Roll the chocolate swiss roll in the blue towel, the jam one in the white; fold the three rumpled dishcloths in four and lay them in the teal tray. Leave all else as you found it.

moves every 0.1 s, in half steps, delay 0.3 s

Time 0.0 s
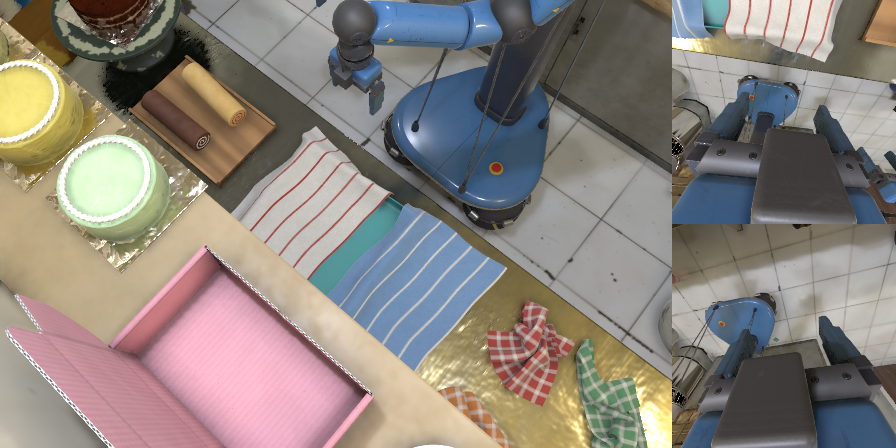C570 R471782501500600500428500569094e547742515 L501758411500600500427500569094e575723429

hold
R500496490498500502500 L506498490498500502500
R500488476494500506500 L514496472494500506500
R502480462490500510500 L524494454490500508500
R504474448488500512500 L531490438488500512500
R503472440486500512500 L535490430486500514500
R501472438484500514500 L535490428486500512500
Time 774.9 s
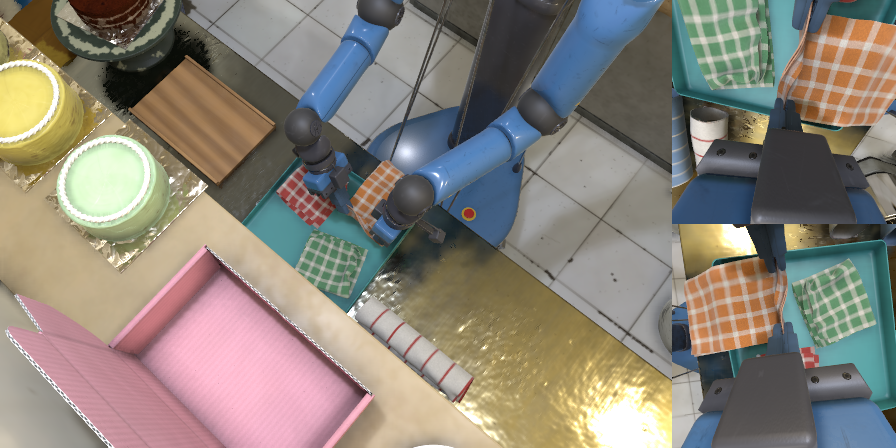C570 R493795360532584456440482422002e514746455 L511798344476597496561518577004e591747392

R476482470494500504500 L478482470494498504500
R478482472494500504500 L478482470494500504500
R480480474494500504500 L478482472494500504500
R482482476494500504500 L482482476494500504500
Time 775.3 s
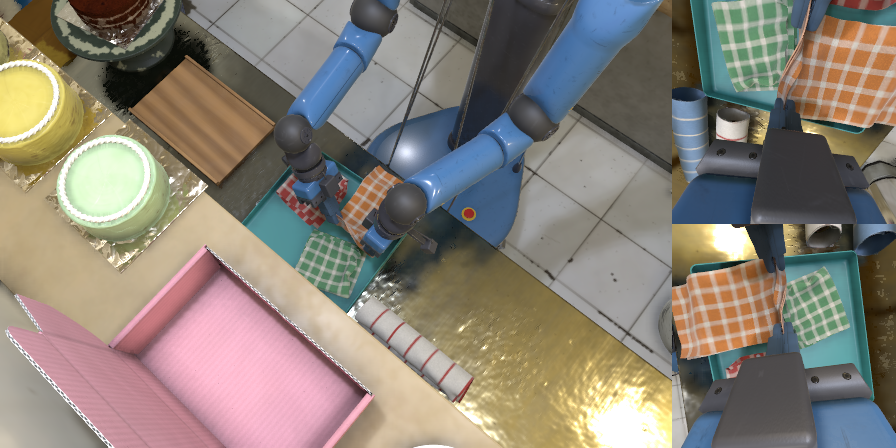C570 R487791353530583452440477423002e511744450 L506794337473596492560523577004e586746388

R486486482496500504500 L486484482496500504500
R490490488 L492490488
R496492494498500502500 L496494494498498502500
hold
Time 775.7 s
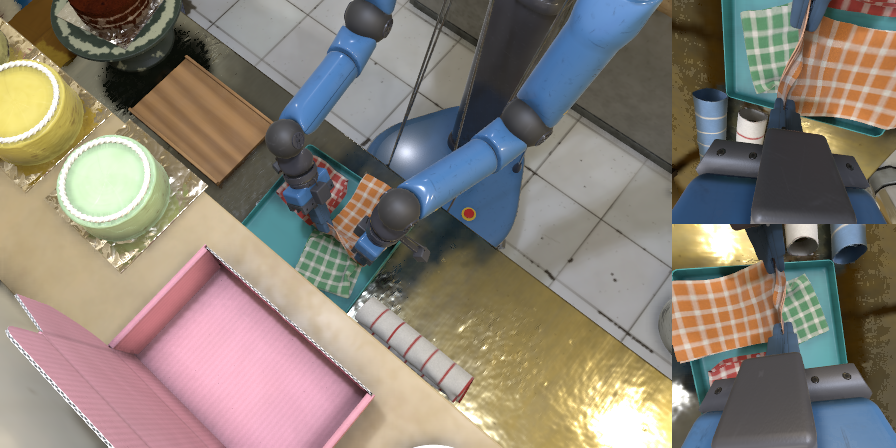C570 R482788347527582449441473424002e508742446 L501790331471595488559528576004e582745385

hold
R500500500
hold
hold
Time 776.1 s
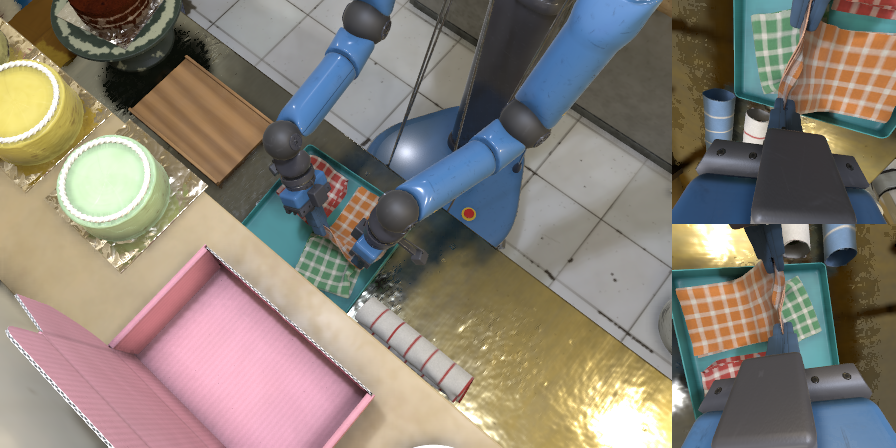C570 R481786346526581448441471425002e507741445 L500789329469594487559529576004e582744384

hold
R504498506498498500500 L504500506498498500500
R508498510496496502500 L510500512496496502500
R512500516494494504500 L516500520496496504500
R514500520494492504500 L518502526496494504500
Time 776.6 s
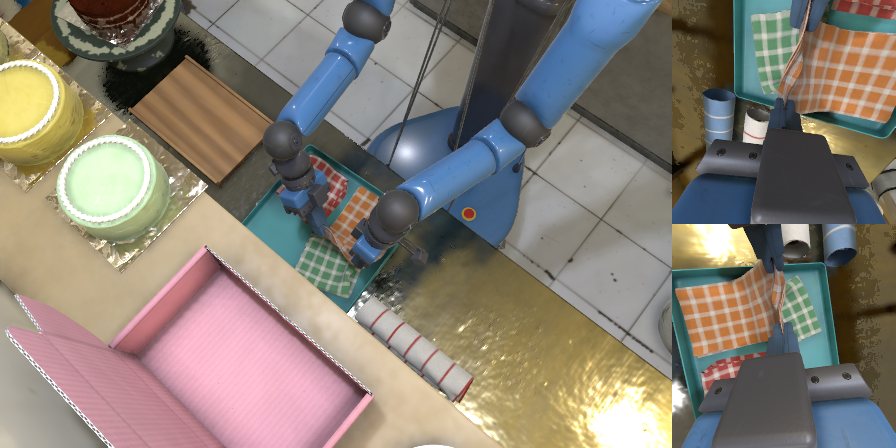C570 R481786346526581448441471425002e507741444 L500789330469594487559529575004e582744384

R516502522494494504500 L518502526496494502500
R516502522494496504500 L518504524496494502500
R516504524494498504500 L518506524
R516504524494498504500 L516506524
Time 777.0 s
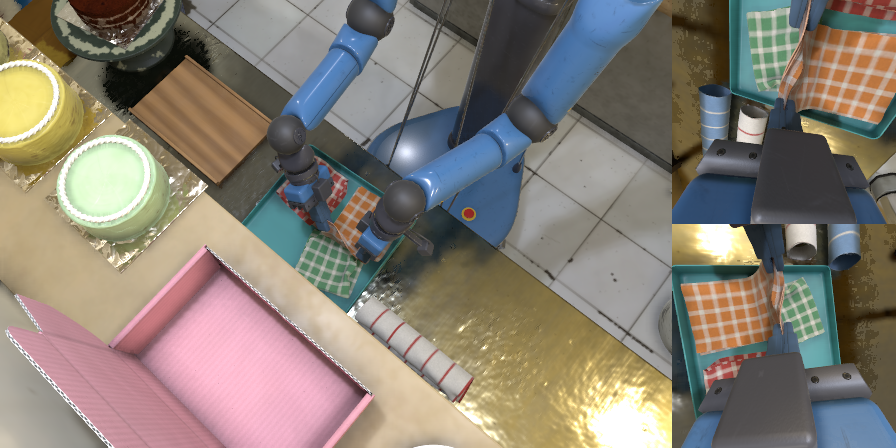C570 R483786349527580446445467423002e509743448 L503789333468593484555533577004e587746389

R516504524494500504500 L516504522502500500500
R518506524496500504500 L516506522502500498500
R518508526496500504500 L516508522502500498500
R516510526496500504500 L516508522502500498500
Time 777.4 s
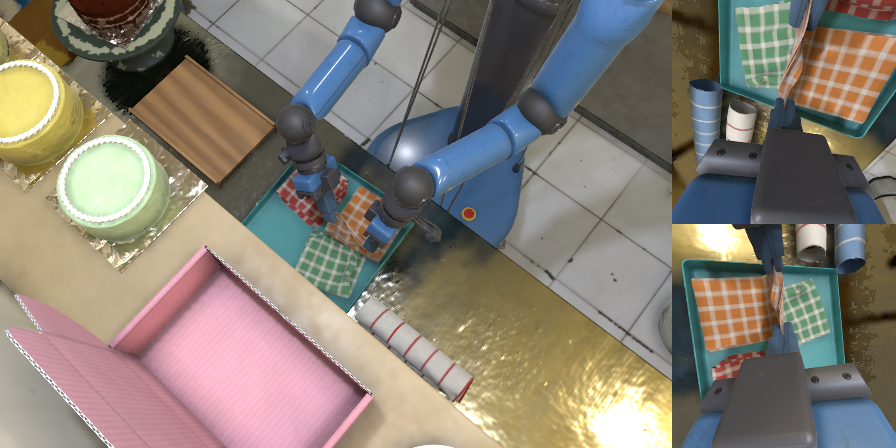C570 R487787354525578443448462424002e514745455 L507790339467593481553535577004e592747393

R516510524496500504500 L514508522504500498500
R516512524498500504500 L514512522
R514514522498500504500 L514514520502498498500
R514516522 L514514518504498496500
